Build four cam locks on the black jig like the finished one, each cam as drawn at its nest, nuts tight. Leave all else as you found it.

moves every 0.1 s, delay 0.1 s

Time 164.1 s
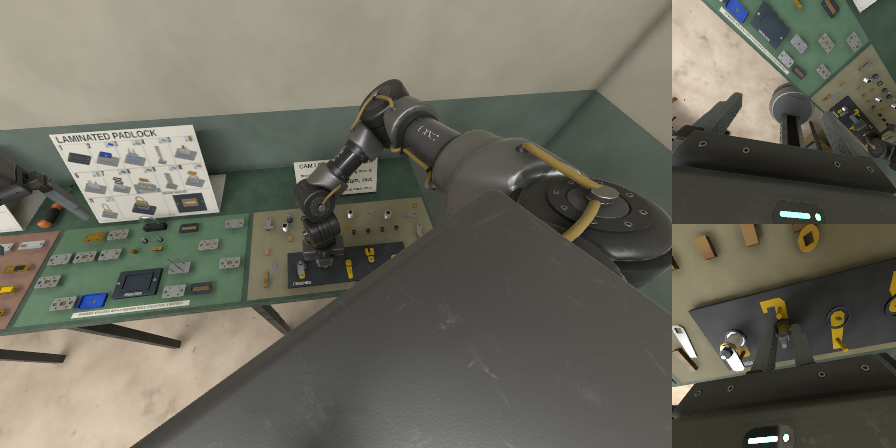C558 R494680331500600500599500511022e530575366 L383586304500600500581500558110e375502244 E464558

R500483500500500500503
R497476504e498479505
R493475509e497476505
R486483518
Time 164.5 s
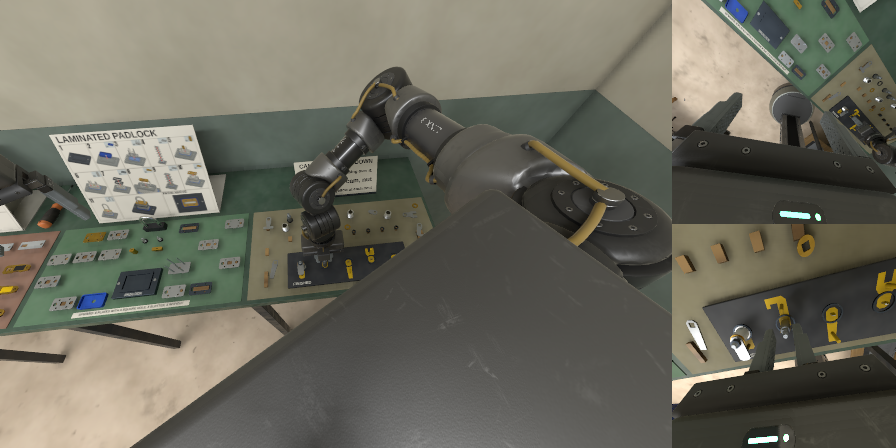C558 R493672332500600500599500511025e530570368 L383587304500600500581500558110e375502244 E464558

R478492528
R470498539 L500500500
R465500547
R462500551e480494495
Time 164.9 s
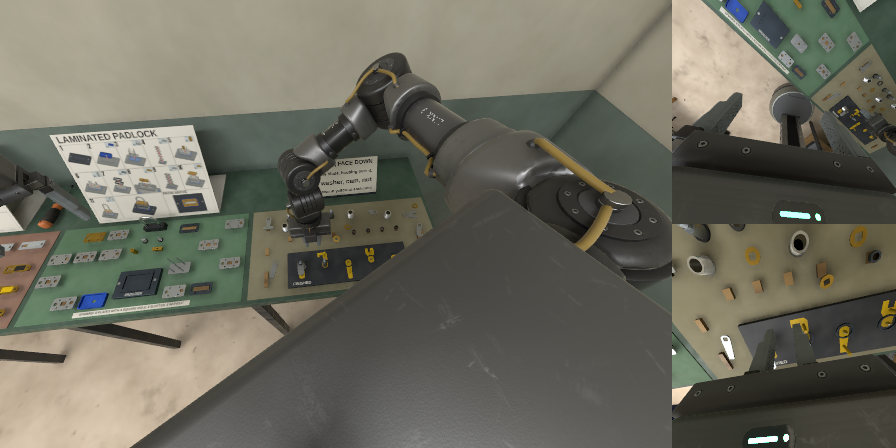C558 R483669346500600500599500512025e527565368 L383587304500600500581500558110e375502244 E464558

R462499550e476495493
R466499545e474497491
R471500538
R478500530
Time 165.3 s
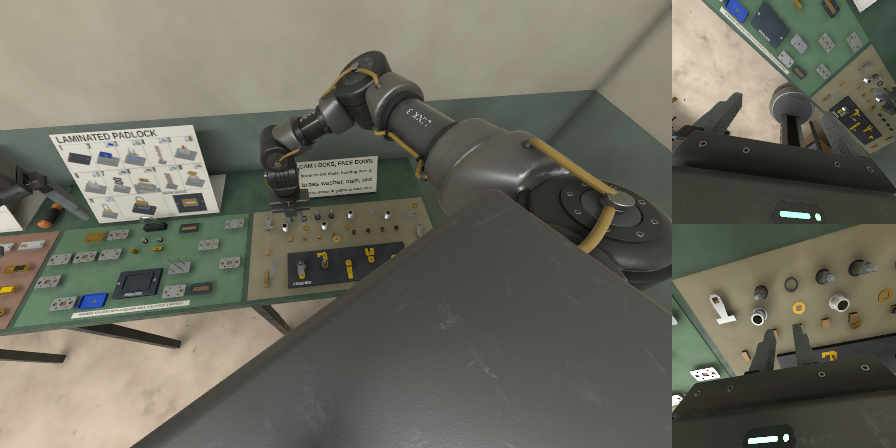C558 R466669368500600500599500512025e515563364 L383587304500600500581500558110e375502244 E464558

R485501521
R491504513
R496507507
R499505503
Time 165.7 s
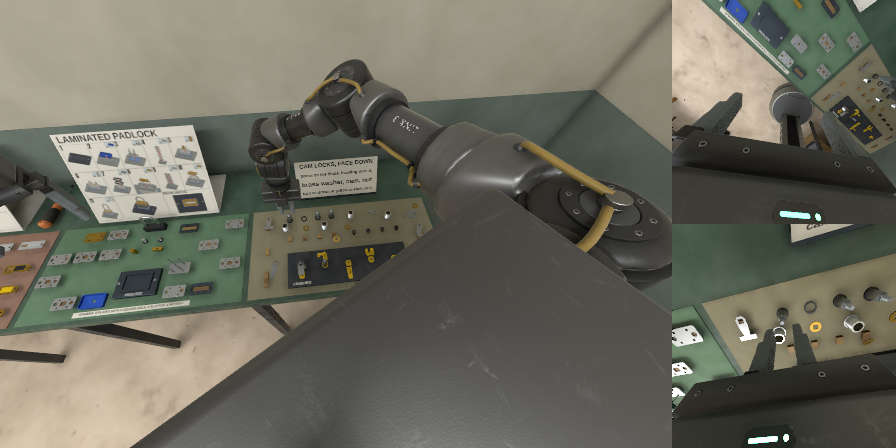C558 R461670374500600500599500512025e510564362 L383587304500600500581500558110e375502244 E464558

R499502501
hold
hold
R500506501
